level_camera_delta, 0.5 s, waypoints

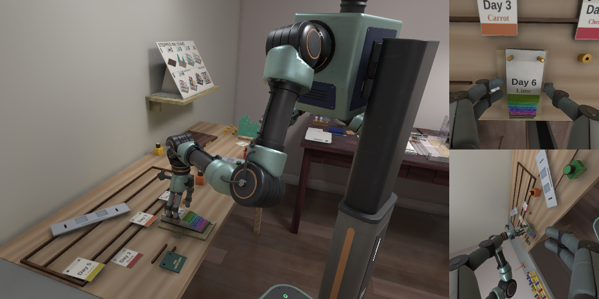R 187 364 1098, -80 50 -32, 50 86 9, 67, tips 0 -43 142, 12 41 143, -12 41 143. L -114 565 806, 0 100 0, 37 0 93, 67, tips 0 42 142, 12 -42 143, -12 -42 143. Base. Camera 615, 2 39 92, 100 -5 0

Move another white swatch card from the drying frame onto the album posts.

R500500500500500500499t500500500i500500499m500500500 L464460463500496500490t500493495i500505496m500505496 B500500500
